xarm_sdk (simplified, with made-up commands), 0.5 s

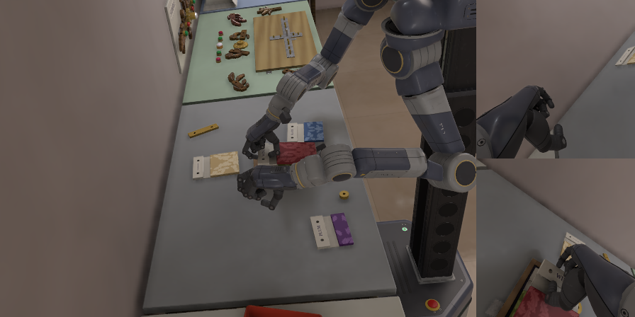R 442 57 67, -6 10 -99, 100 -1 -6, 17, tips 18 25 107, 17 68 108, 7 45 63, -10 43 56, -22 42 51. L 470 347 163, 54 4 -84, -82 27 -51, 22, tips 16 -21 107, 17 -72 108, 6 -44 74, -10 -40 66, -22 -39 60. Base. Camera 390 1211 944, 9 -80 -60, -99 -1 -14
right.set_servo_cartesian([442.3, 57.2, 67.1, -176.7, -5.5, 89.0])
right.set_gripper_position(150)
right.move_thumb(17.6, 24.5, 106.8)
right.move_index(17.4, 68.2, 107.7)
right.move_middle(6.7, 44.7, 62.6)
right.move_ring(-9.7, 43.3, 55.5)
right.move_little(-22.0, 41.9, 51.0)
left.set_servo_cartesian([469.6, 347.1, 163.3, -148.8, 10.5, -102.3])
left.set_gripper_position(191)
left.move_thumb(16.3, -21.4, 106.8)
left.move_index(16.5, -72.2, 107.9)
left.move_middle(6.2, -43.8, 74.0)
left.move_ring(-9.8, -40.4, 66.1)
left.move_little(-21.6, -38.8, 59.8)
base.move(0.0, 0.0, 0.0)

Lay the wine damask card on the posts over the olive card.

right.set_servo_cartesian([442.4, 56.4, 60.9, -176.9, -1.4, 89.5])
right.set_gripper_position(18)
right.move_thumb(18.6, 35.6, 102.7)
right.move_index(19.1, 57.5, 103.1)
right.move_middle(6.6, 44.7, 62.5)
right.move_ring(-9.8, 43.6, 55.3)
right.move_little(-21.7, 41.9, 51.0)
left.set_gripper_position(193)
left.move_thumb(16.2, -21.3, 106.8)
left.move_index(16.2, -72.2, 107.9)
left.move_middle(6.3, -44.0, 73.7)
left.move_ring(-9.9, -40.7, 65.5)
left.move_little(-21.4, -38.7, 59.9)
base.move(-0.1, 0.0, 0.0)
